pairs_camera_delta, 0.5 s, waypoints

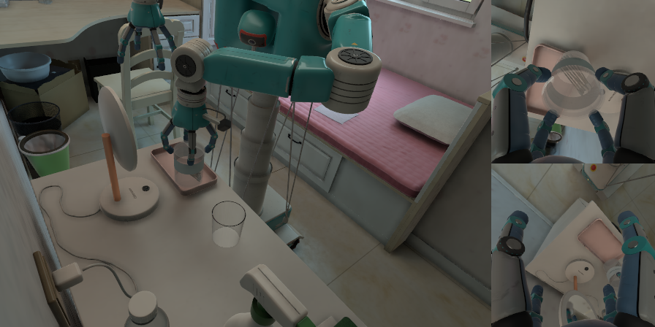R -248 -277 800, -12 78 61, 61 55 -58, 126, tips 0 -73 123, 72 0 123, 0 72 123, -72 0 123. L -133 -35 730, -16 76 63, 24 64 -73, 69, tips 0 43 123, 43 0 123, 0 -39 123, -40 0 123. Camera 574, 12 -78 -61

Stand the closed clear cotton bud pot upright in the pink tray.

R: position x=+0 y=+0 z=+0 rotation rx=-0.1 ry=+0.0 rz=+0.0 | L: position x=-11 y=-33 z=+52 rotation rx=+0.5 ry=+0.2 rz=-0.1 grip=-15 thumb thumb_x=+0 thumb_y=-27 thumb_z=-7 index index_x=-37 index_y=+3 index_z=-14 middle middle_x=-1 middle_y=+35 middle_z=-14 ring ring_x=+36 ring_y=+3 ring_z=-14
